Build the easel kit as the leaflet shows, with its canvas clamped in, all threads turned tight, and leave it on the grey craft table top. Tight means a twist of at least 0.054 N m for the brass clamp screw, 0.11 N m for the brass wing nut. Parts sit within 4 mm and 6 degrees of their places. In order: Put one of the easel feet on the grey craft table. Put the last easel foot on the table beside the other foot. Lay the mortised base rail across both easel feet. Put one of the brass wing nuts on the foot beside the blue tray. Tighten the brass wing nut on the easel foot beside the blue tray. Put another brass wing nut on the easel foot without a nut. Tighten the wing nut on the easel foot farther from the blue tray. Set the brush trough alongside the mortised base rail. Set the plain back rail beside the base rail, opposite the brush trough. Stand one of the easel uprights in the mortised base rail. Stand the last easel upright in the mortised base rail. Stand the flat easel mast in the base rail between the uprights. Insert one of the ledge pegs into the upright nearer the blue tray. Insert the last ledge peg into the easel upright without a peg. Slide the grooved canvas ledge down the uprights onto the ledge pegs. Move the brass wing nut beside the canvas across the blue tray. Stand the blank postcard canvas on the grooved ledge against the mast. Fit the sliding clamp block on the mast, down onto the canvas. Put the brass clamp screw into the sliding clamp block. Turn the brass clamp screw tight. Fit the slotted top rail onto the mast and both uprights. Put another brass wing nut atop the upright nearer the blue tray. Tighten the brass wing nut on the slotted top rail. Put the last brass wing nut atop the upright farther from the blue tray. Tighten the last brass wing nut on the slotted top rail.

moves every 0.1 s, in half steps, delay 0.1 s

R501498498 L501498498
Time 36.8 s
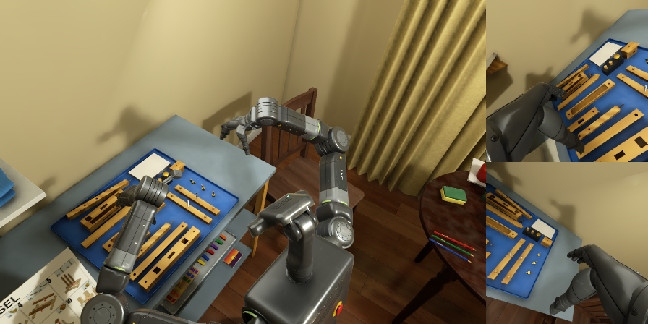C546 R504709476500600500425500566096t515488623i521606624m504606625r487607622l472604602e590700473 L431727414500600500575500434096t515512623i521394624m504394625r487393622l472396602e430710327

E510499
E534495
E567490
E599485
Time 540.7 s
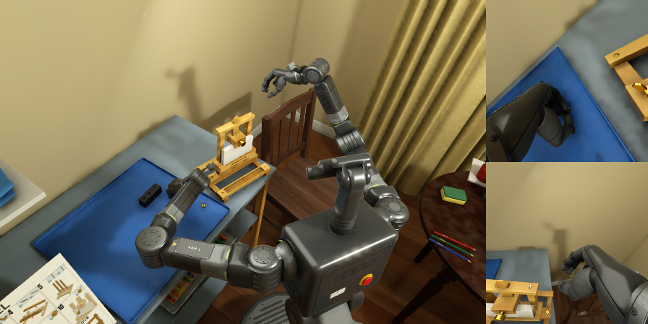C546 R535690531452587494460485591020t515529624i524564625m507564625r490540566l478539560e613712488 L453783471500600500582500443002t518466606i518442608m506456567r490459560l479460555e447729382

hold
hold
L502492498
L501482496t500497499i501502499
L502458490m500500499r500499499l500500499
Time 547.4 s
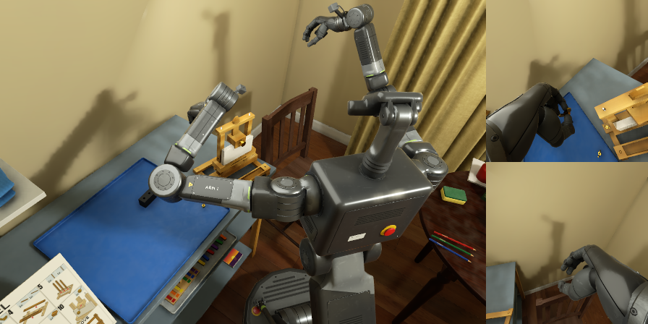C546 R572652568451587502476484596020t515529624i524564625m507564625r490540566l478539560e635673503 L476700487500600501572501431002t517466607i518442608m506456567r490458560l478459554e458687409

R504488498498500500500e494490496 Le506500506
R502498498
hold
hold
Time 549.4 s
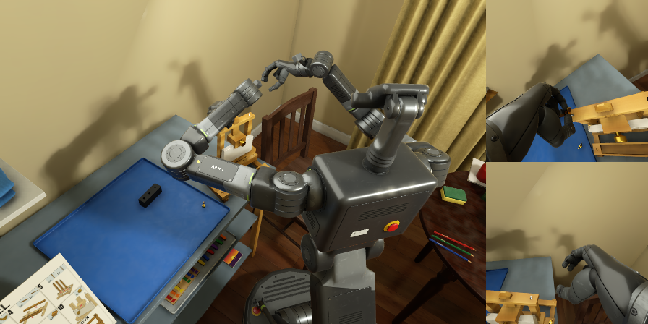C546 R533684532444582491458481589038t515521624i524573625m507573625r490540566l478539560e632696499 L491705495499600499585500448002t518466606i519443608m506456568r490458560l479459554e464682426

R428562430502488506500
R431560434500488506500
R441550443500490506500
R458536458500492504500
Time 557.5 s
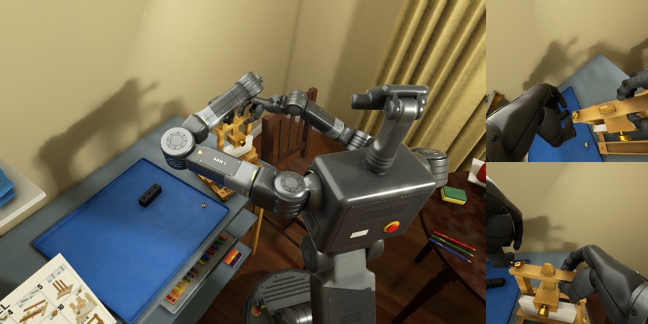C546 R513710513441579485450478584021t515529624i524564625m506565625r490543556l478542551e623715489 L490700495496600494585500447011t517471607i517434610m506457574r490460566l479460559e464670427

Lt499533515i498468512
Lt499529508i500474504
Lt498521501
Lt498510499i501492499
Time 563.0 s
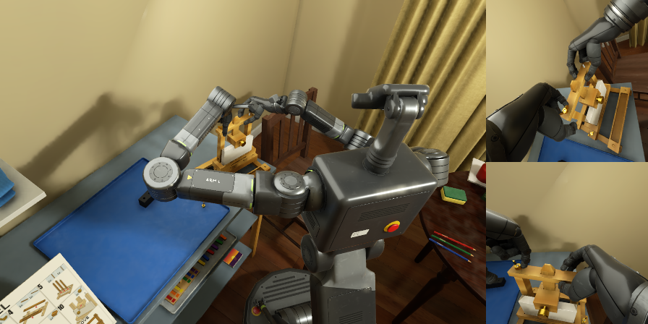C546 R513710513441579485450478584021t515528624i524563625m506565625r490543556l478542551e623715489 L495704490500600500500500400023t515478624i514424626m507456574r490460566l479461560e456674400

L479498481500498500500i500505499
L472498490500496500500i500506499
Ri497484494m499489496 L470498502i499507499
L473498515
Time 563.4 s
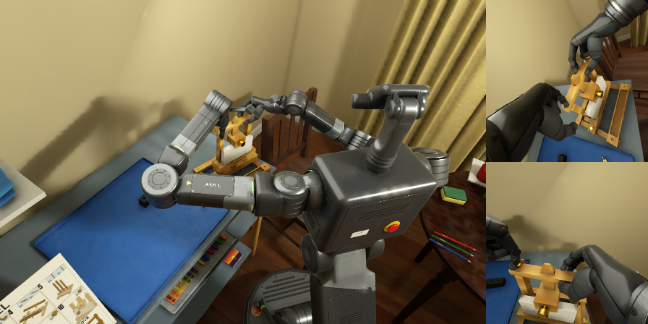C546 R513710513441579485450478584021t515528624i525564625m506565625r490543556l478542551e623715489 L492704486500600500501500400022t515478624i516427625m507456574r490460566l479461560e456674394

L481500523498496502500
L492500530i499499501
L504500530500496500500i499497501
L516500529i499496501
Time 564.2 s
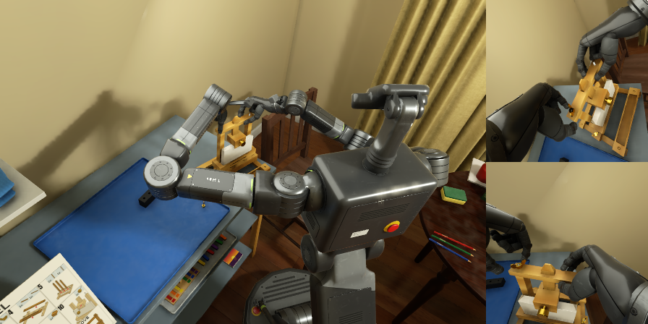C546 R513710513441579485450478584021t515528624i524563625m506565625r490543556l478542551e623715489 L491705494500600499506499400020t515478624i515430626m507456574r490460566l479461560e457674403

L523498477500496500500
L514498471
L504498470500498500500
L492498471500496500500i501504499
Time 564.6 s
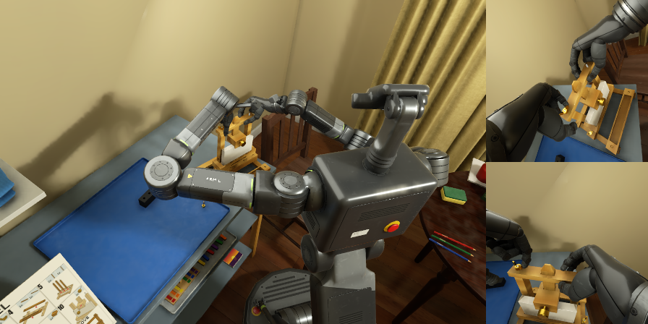C546 R513710513441579485450478584021t514528624i524563625m506565625r490543556l478542551e623715489 L495705491500600499508499400023t515478624i514425626m507456574r490460566l479461560e456674402

L483498477
L475498487i500506499
L470498498500496500500i499506499
L470498508
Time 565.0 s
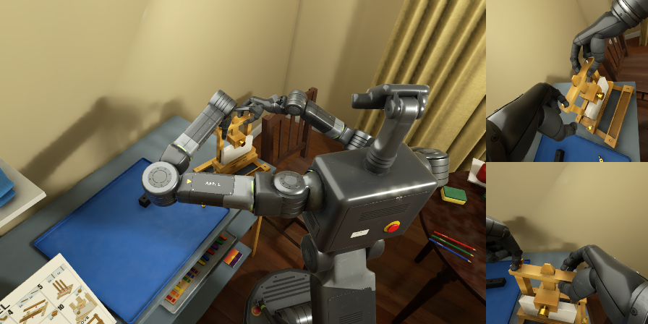C546 R513710513441579485450478584021t515528624i524563625m506565625r490543556l478542551e623715489 L493705486500600499509499400022t515478624i516427625m507456574r490460566l479461560e456674396

L477498519500496502500i499502500
L488500527500496502500
L500500532e501496526
L510500529500496500500i499496501
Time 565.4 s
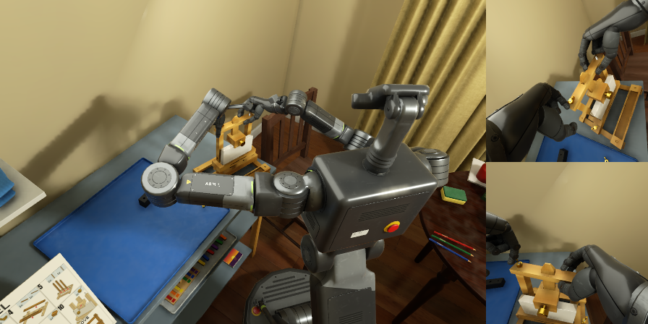C546 R513710513441579486450478584021t515528624i524564625m506565625r490543556l478542551e623715489 L488704489500600500512500401019t515478624i516433624m507456574r490460566l479461560e456674397

L521498523i499495501
L529498516500496500500i499494501
L532498504
L532498492500498500500i500497500
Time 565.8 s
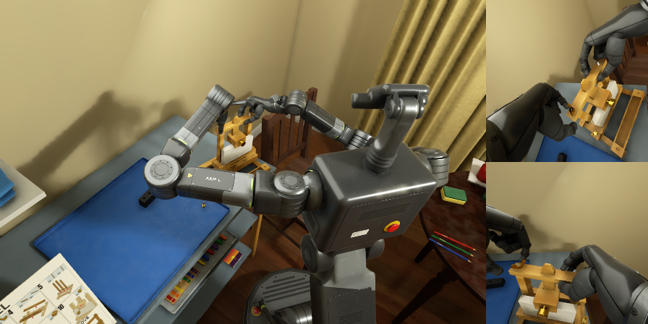C546 R513710513441579485450478584021t515528624i524563625m506565625r490543556l478542551e624715489 L491705494500600499514499401020t515478624i515430625m507456574r490460566l479461560e457674403

L527498481500498500500
L519498475500496500500
L508498470
L498498470500498500500i501503500
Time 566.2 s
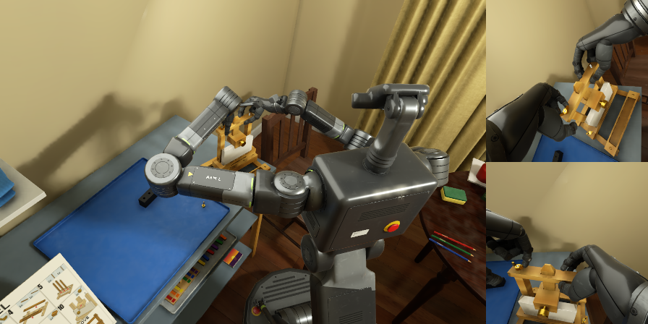C546 R513710513441579485450478584021t514528624i524563625m506565625r490543556l478542551e623714489 L496705491500600500516500401023t515478624i514425626m507456574r490460566l479461560e457674404

L487498473500498500500i501504500
L477498481500496500500i501506500
Rt502524492i497483493 L470500492i500507499
L468500504498496500500
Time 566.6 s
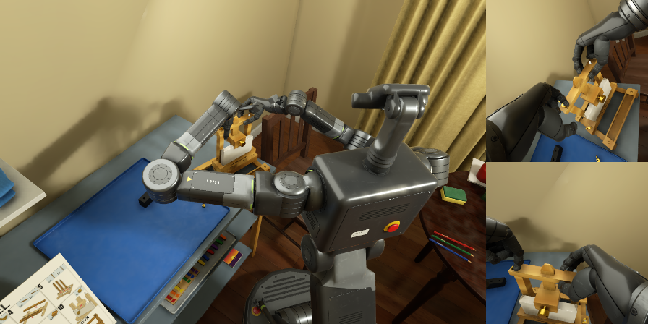C546 R513710513441579485450478584021t515528624i524563625m506565625r490543556l478542551e623715489 L494705487500600500518500402023t515478624i516426626m507456574r490460566l479461560e456673398

L473500515498496502500i499503499
L483498523500496502500
L494500528500496500500i498498500
L506500530500496500500i498496501
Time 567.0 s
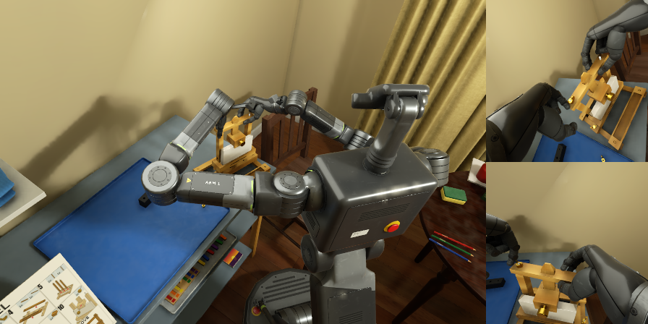C546 R513710513441579485450478584021t516528624i525563625m506564625r490543556l478542551e623715489 L489705488500600499520499402019t515478624i516433625m507456574r490460566l479461560e456674398

L517500527i498494501
L527500520500498500500i499493501
L525498511500498500500
L518498505i500496501
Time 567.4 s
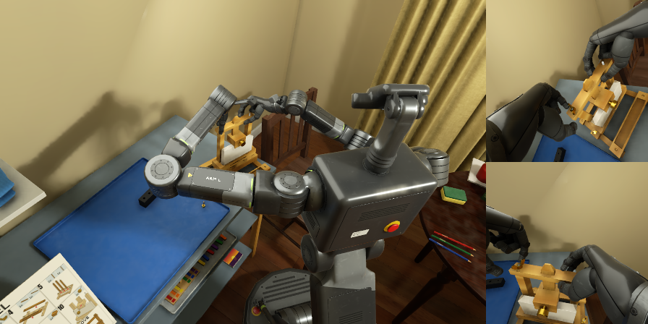C546 R513710514441579485450478584021t515528624i525563625m506565625r490543556l478542551e624715489 L491705494500600499522499402020t515478624i514430625m507456574r490460566l479461560e457674404

hold
hold
Li501502500
Li501503499
hold
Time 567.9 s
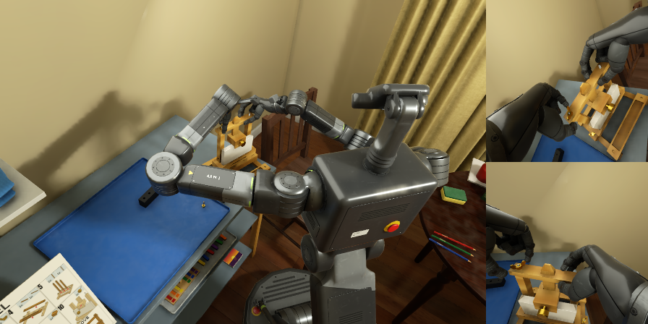C546 R513710513441579485450478584021t515528624i525563625m506565625r490543556l478542551e623714489 L492705495500600499523499403022t515478624i515426626m507456574r490460566l479461560e457674406

Li500503499
L500496498
L494492498i500503500
L488486497
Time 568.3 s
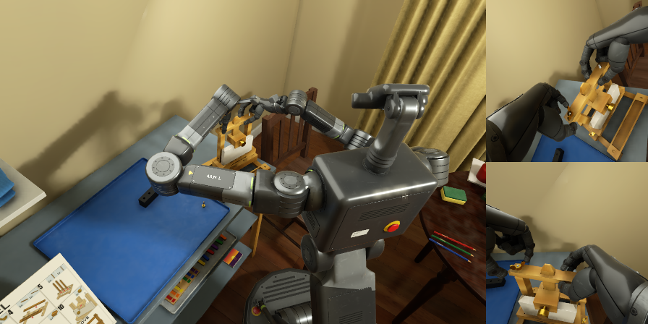C546 R513710513441579485450478584021t515528624i525563624m506565625r490543556l478542551e623714489 L492705495500600499523499403022t515478624i515428625m507456574r490460566l479461560e457674406

L490474495
L494464494i499500500
L500472496i500499500
L502488498
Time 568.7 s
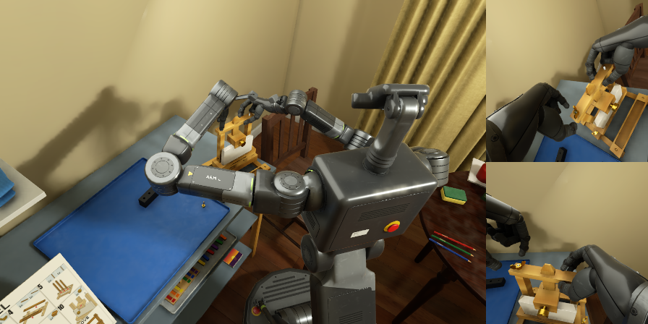C546 R513710513441579485450478584021t515528624i525563624m506565625r490543556l478542551e623714489 L490700494500600500522500403021t515478624i515430625m507456574r490460566l479461560e457673405

hold
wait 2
L504500504500476500500t500498500i500503500e501492514
L506502508500450500500t500492500i500508500
L509502511500438502500t500499500i500501500
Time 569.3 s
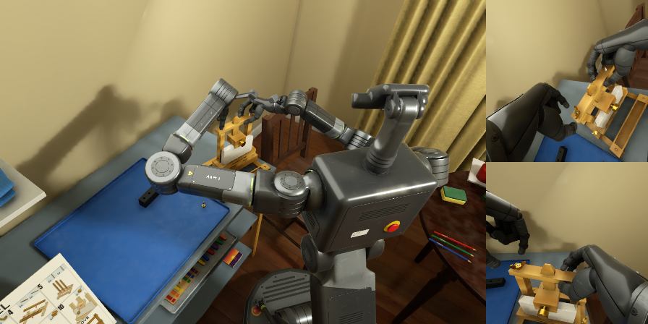C546 R513710513441579485450478584021t515528624i525563624m506565625r490543556l478542551e623715489 L490699494500600499524499403021t515478624i515429625m507456574r490460566l479461560e457672406

L509502511500440502500t500494499i500506499m500501498r500499498l500500498
L508504506500452502500t500498500i500504500m500501500r500499500l501500500
L504502504500466500500t500497500
L502500500500484500500t500498501i500503501r500500501l500500501
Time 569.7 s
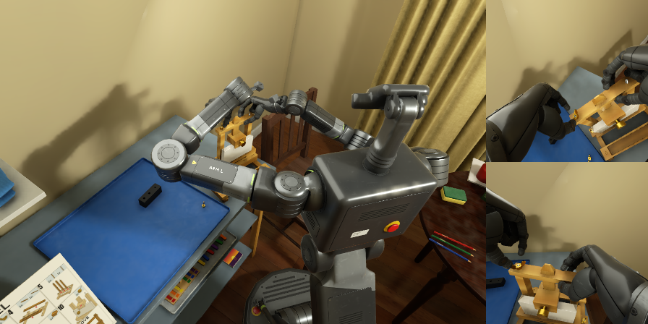C546 R513710513441579485450478584021t515528624i525563624m506565625r490543556l478542551e623715489 L491701496500600499563500422011t515472624i515436625m507457573r490459565l479461559e460671416

Lt500497500i500502500
Lt500499500i500503499
Lt500498500i500500499
L504502500i500499500
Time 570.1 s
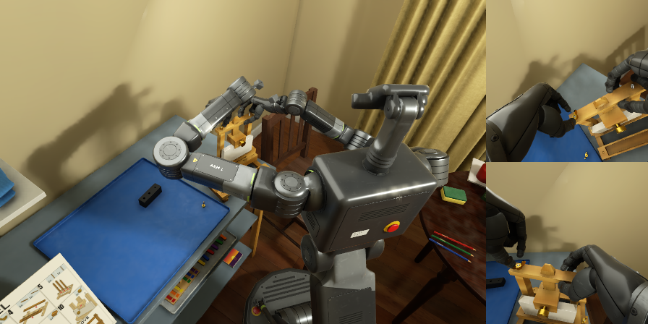C546 R513710513441579485450478584021t515528624i525563624m506565625r490543556l478542551e623715489 L491701496500600499568499427006t516469624i516440625m507457574r490459566l479461560e460671418

L504506500
L502516500
L502522498500504500500
L502516498500528500500
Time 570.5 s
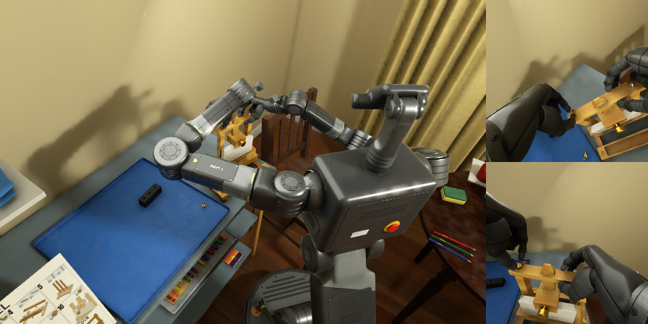C546 R513710513441579485450478584021t515528624i525563624m506565625r490543556l478542551e623715489 L491703496500600499568499427006t516468624i516439625m507457574r490459566l479461560e460672418

L502506498500554500500e485502449
L502498498500570500500
L502496498502572500500
L502498500502574498500t499499500
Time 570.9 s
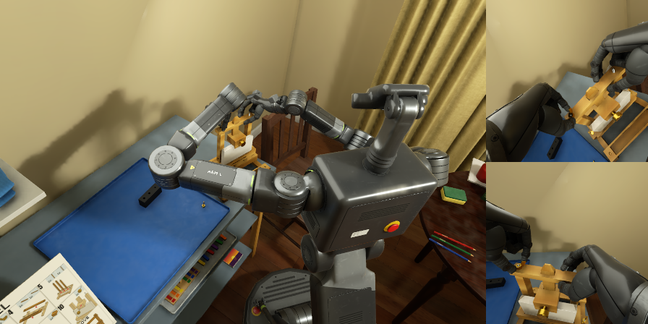C546 R513710513441579485450478584021t515528624i525563624m506565625r490543556l478542551e623715489 L491705496500600499537499407006t516468624i515438625m507457574r490459566l479461560e458673411

L502496500500574498500
L502498500500574500500
L504496500502574500500t498499500i500501500
L502498500502574500500
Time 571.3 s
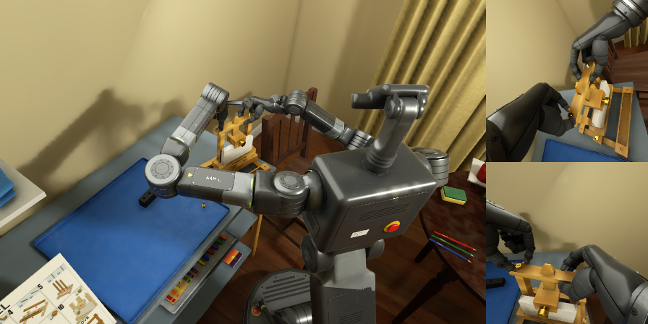C546 R513710513441579485450478584021t515528624i525563624m506565625r490543556l478542551e623715489 L492705496500600499487499401006t516468625i515438625m507457574r490459566l479461560e457674404

L502498500500574500500
L504498500500576500500t498499499e505504526
L504498498500576500500
L504498498500576500500
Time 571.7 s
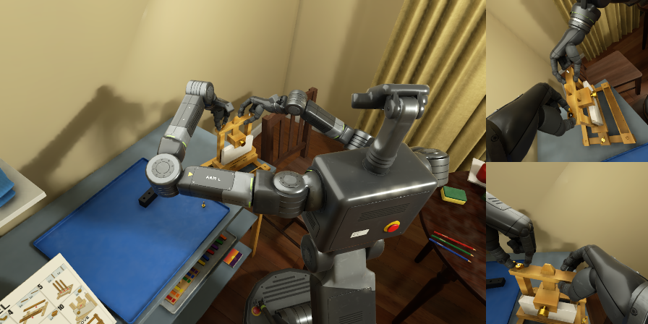C546 R513710513441579485450478584021t515528624i525563624m506565625r490543556l478542551e623714489 L492705496500600499440499420006t516468625i515438626m507457574r490459566l479461560e457676406

L504498498500574500500t497498499i500502499
L504498498500576500500e515502557
L502498498500574500500
Ri496483494m500489495 L502496498500574500500
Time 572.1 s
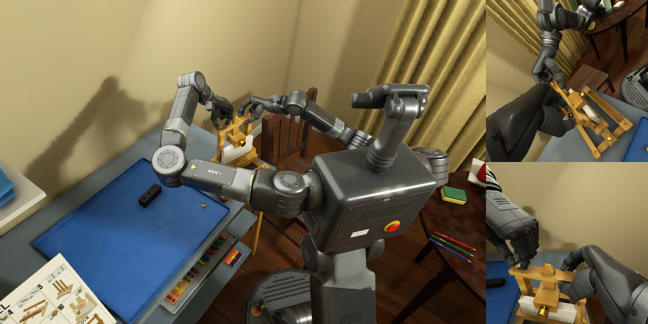C546 R513710513441579485450478584021t515528624i525563624m506565625r490543556l478542551e624714489 L492705496500600499408500460007t517469624i515438625m507457574r490459566l479461560e459677415

L504496498500574500500t498495499i501507499m500500499r500500499l500500499
L504498498500576500500t498491498i502510497m500500497r500500497l501500497
L502498498500574500500e531490562
L502498498500576500500m500500497r500500497l501499497e533480560
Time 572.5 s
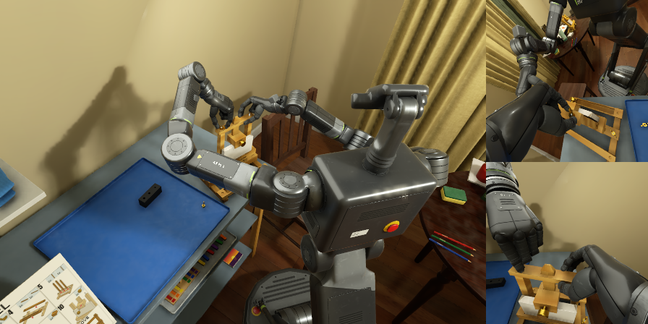C546 R513710513441579485450478584021t515528624i524563625m507564625r490543556l478542551e623715489 L492705496501600500401501511005t520468624i515438625m507457572r490459564l479461558e464677428

L502496496500570502500t496493498m500500497r500500497l501500497e529474548
L502496496500548502500t495492498m500500497l500500498
Lm500500497r500500497l500500498
L500498496500502500500m500500497l500500498
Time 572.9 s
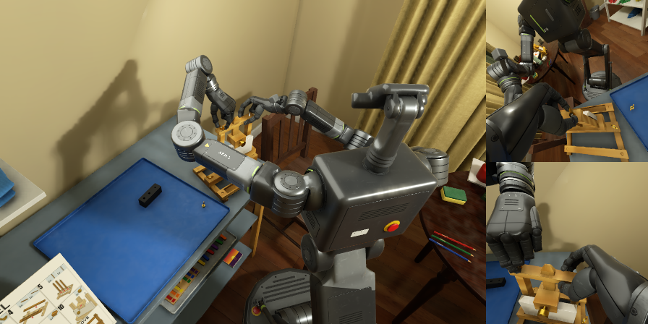C546 R513710513441579485450478584021t515528624i524563625m507564625r490543556l478542551e623715489 L492705496500600500412500548005t522467624i515438625m507457569r491460561l479461555e470673438

L500498496500492500500m500500497r499500497l500499498e494490492
L502498496500466500500e481486473
L502498496500438502500t494493498m500500497r500499498l500499499
L502498496500422502500
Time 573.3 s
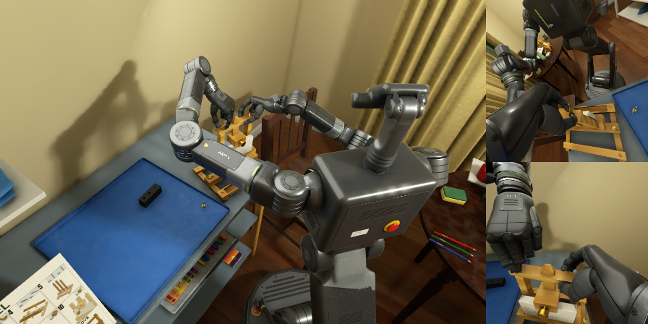C546 R513710513441579485450478584021t515528624i524563625m507564625r490543556l478542551e623715489 L492705496500600500406500535004t520466624i516439625m507456566r490460558l479460553e469672436

L502496498500420500500e466502432
L502496500500444498500t498495499i501506499m500499500r499498499l500499499
Ll500499500
Lt500497499i500503499r500499500
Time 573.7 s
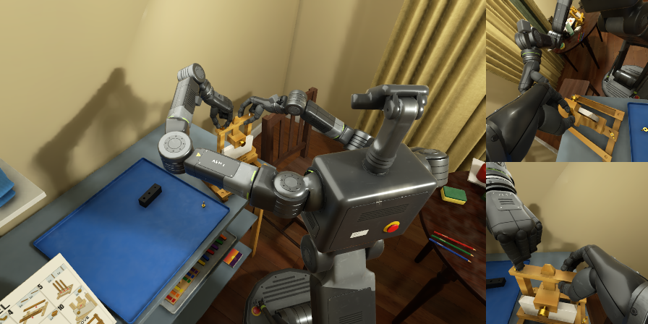C546 R513710513441579485450478584021t515528624i523563625m507564625r490543556l478542551e623715489 L492705496500600499400500492000t516464624i516442625m507456564r490458557l478459552e463672424

Lt500499500i500501500m499500502r500500502l501501501
Lm499500503r500501503l501501502
Lt500500499i500499501m500501504r500501503l501501503
Rt501513497i498492498m500494498 L502492498500490500500t500500499m500500501r500500501l500500501
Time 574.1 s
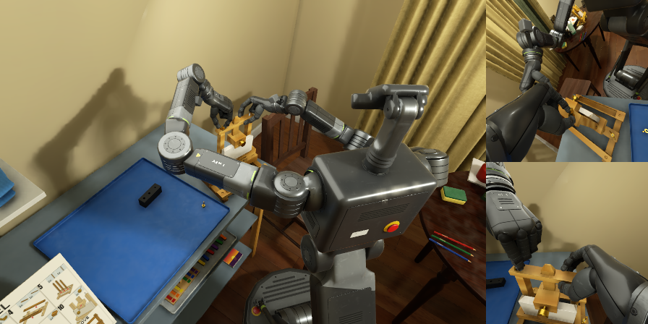C546 R513710513441579485450478584021t515528624i523563625m507564625r490543556l478542551e623715489 L492705496500600499400500491001t516465624i516442625m506456566r490458559l479459553e462672424

R502506500t501500500i500499500m500499500 L502482500500470502500t500499500i500501499m500500498r500500498l500500499
R502504500t500499500i500501500m500501500 L502460500500464502500t500501500i500500499m500500498r500500498
R502500498t499499500i500501500m500502500 L502436498500476500500t499505501i499495500m500500501r500500501l500500501
R504494498t499499500i500501500m500502500 L504438498t499507501i499492501m500502504r500500502l501501502
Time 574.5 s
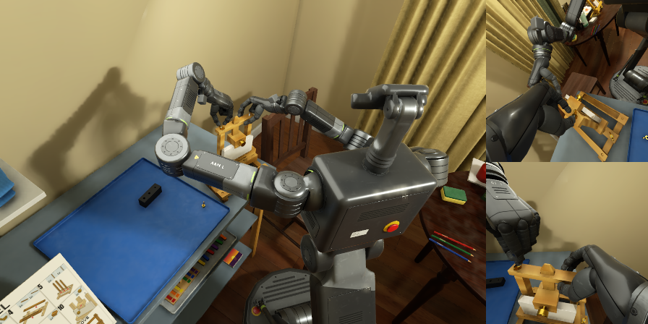C546 R513710514441579485450479584024t515526624i524565625m507565625r490543556l478542551e623715489 L492702496500600499403499476001t517465624i516443624m506456565r490458558l478460553e461671421

R504488498t500498500i500502500m500503500 L504464498500498500500m500502504l501502503
R504474498t500494500i500507500m500506500r500499504l500499503 L504488498m500501504r500500502l501502503
R502454498t500495500 Li500498500
R502444496t500497500r500498507l501498506 Lt500501500m500500502r500500502l500500502
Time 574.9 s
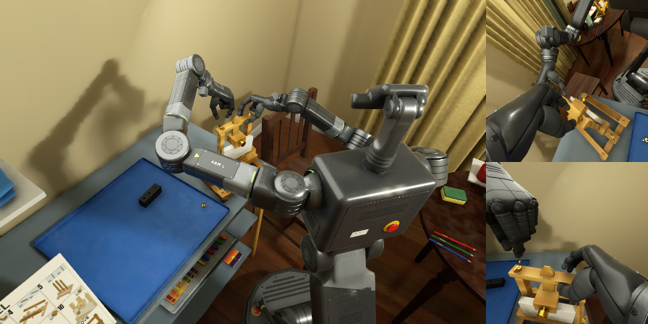C546 R513707514441580485450479584034t515522624i524570625m507571625r490542558l478541552e623714490 L492694496500600499404500472010t515472625i515435625m507458571r490458561l479462557e461668421

R502448496l500499504 L502498498m500500502r500500502
R504466498r500501503l500500503 Lr500500502l500500501
R504482500r500500502l500500502 Lm500499502r500500502l500500501
Rr500500502
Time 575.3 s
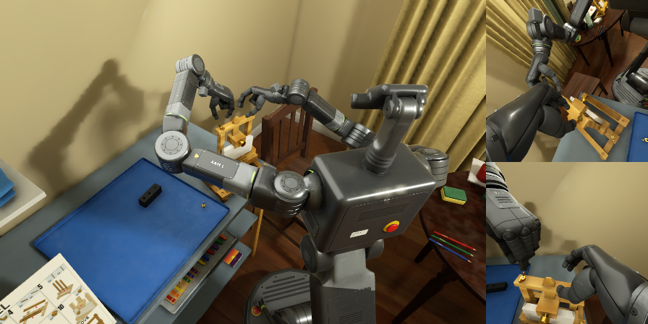C546 R513698513441580485450479584038t515520624i524573625m507573625r490541563l478540557e621709491 L492694496500600499404500472012t515472625i516433625m507458573r490458564l479462558e461668421

Rr500499503 Lr500501501l500499501
Rr500499501l501500501 Lr500501501
Rr500499501
B500501506
Rl500499501 Lr500500501 B499504518
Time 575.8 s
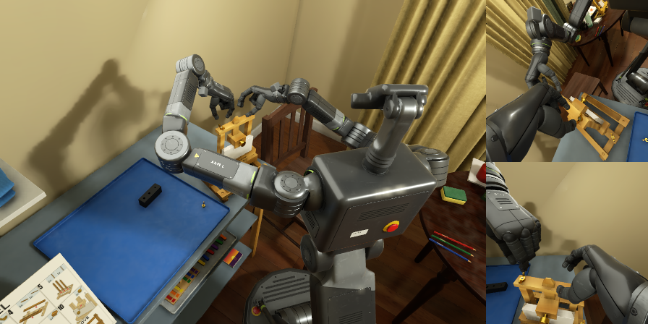C546 R513698513441580485450479584038t515520624i524573625m507573625r490540566l479540559e621708492 L492694496500600499404500472012t515472625i516433625m507457574r490459565l478461559e461668421

B497507531
B496509543
L499498494502500500500 B496511553
B495513562
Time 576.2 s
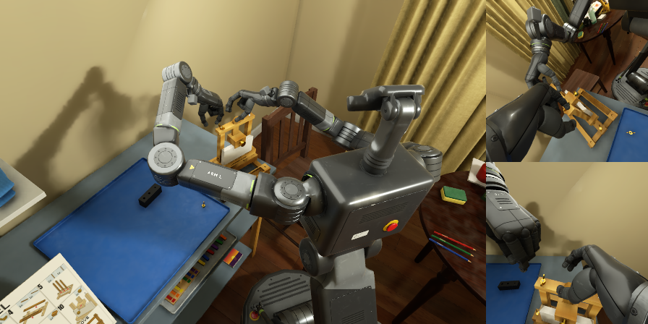C546 R500698503443579479442479578038t515520624i524573625m507573625r490540566l478539560e611708492 L480694483500600499407500463012t515472625i515433625m507457574r490459566l478461559e458668408

B494515568
B494516574
B494516577
B493516579
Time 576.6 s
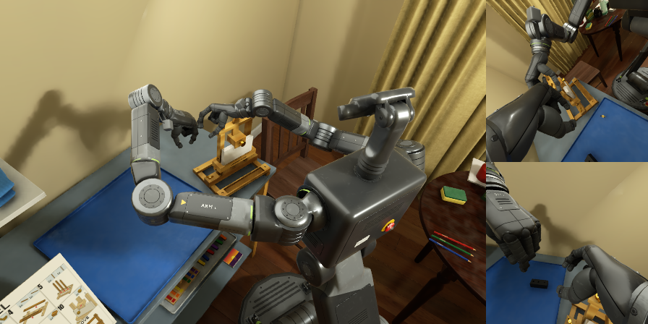C546 R475698477449580468427479565038t515520624i524573625m507573625r490540566l478539560e588708490 L461694454500600499417500444012t515472625i515433625m507457574r490459566l478461559e455668378

B493516576
B493516574
B494515567
B495513560
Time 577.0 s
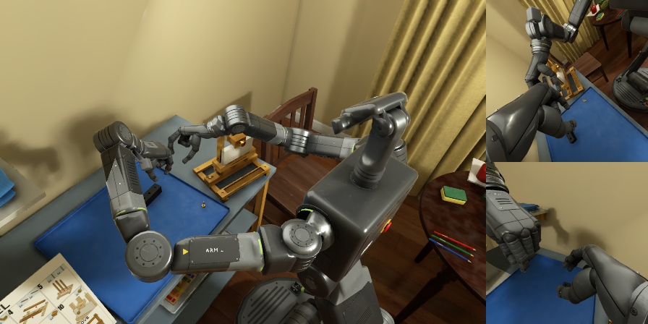C546 R457698444457580457414479547038t515520624i524573625m507573625r490540566l478539560e563708482 L447694419500600500431500427012t515472625i516433625m507457574r490459566l478461559e459668342

B496511551
B497508540
B498506528
B499503515
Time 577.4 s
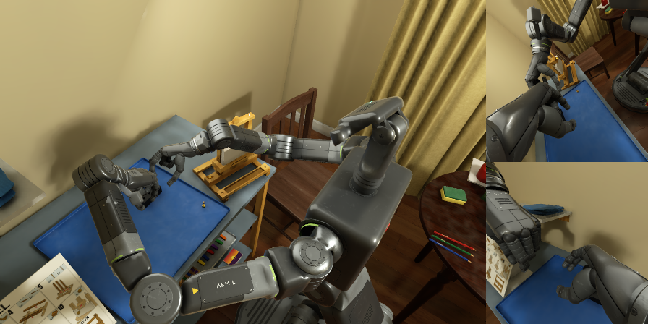C546 R449698422464580452408479534038t515520624i524573625m507573625r490540566l478539560e547708473 L443694395500600500442500418012t515472625i516433625m507457574r490459566l478461559e466668319

hold
hold
hold
hold
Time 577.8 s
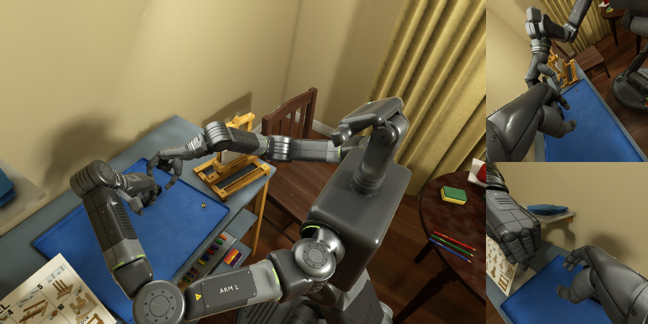C546 R448698420464579451408479533038t515520624i524573625m507573625r490540566l478539560e545708472 L443694393500600500444500417012t515472625i516433625m507457574r490459566l478461559e467668315

hold
Ri500501500
Rt500497501i499505501m499496498
Rt500487502i497516502m498483487
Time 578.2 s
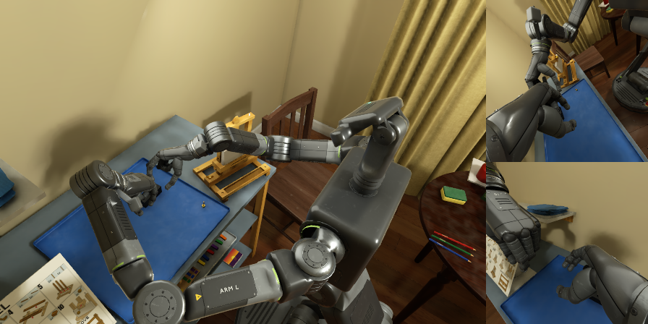C546 R448698419464580451408479533038t515520624i524573625m507573625r490540566l478539560e545708471 L443694393500600500444500417012t515472625i516433625m507457574r490459566l478461559e467668315

Rt500476501i495522501m499473469
Rt501474498i495525498m500477461
Rt501481496i495517496m501489468
Rt500490497i496509497m501497483
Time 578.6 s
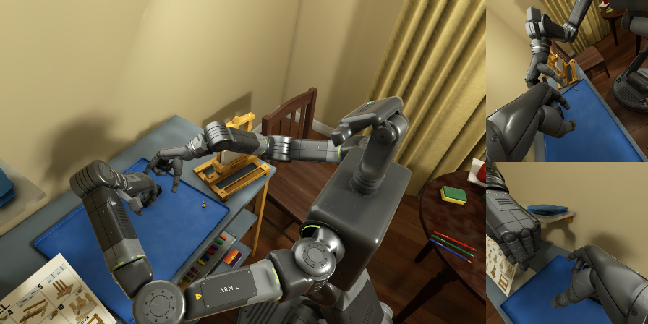C546 R448698420464580451408479533063t515494625i518600626m505544588r490540566l478539560e545708471 L443694393500600500444500417012t515472625i516433625m507457574r490459566l478461559e467668315

Rt500496499m501499493
Rm500501495
hold
hold
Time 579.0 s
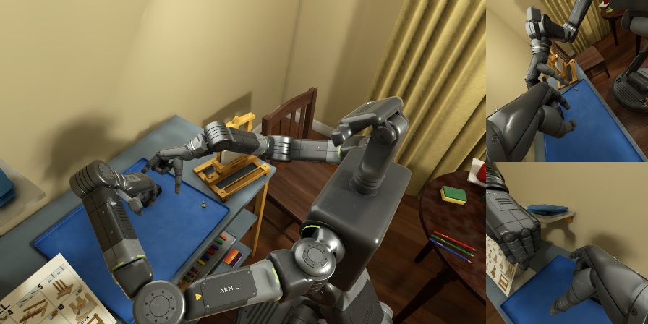C546 R448698420464580451408479533072t515488623i515606624m506543575r490540566l478539560e545708471 L443694393500600500444500417012t515472625i516433625m507457574r490459566l478461559e467668315

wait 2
R509510508503500500500t500502501i500492502
R515528516506498497500t500507501i500486502
R524554533512496492500t500512501i500483497
R531572543518494489500t500513501i500488493
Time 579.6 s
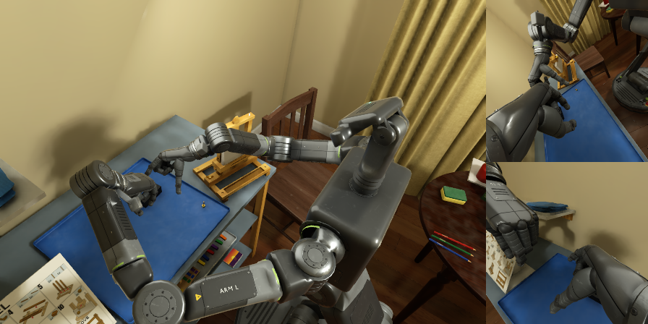C546 R449702422466581453407479531063t515492624i515594625m506544574r490540566l478539560e546710473 L443694393500600500444500417012t515472625i516433625m507457574r490459566l478461559e467668315

R536588550519492488500i500489485
R537592551519492488500i501490486
R539596552522492488500t500501497i502490490
R539594552522492488500t500505493i502490497
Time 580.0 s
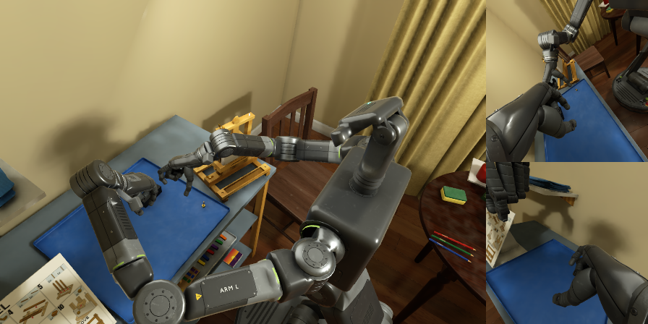C546 R456721432475590463404483524043t515503625i516577609m506544574r490540566l478539560e554715479 L443694393500600500444500417012t515472625i515433625m507457574r490459566l478461559e467668315

R539594549522492488500t500510485e541516530
R537594551521494486500t500511484i500495500e541512527
R539596552521494486500t500510489i500495500
R537596554522492488500t501510495
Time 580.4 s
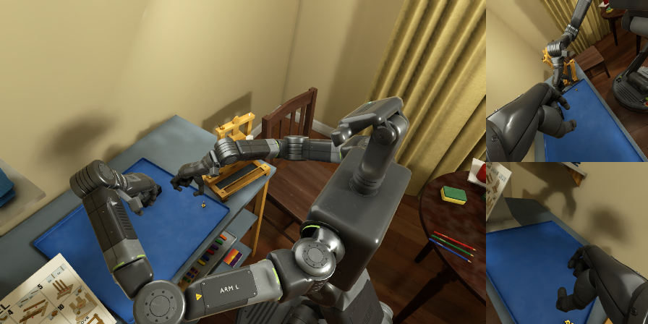C546 R464741443485596476402489517026t516515609i517569608m506544574r490540566l478539560e563719484 L443694393500600500444500417012t515472625i516433625m507457574r490459566l478461559e467668315

R539598552522492488500t501510498
R537596551522492488500t501504499i500498499
R537590548519494488500t500502498i501494497m500500498r500501498l501501498
R534586545518494489500t500501500i500500499m500500501r500501500l501500500
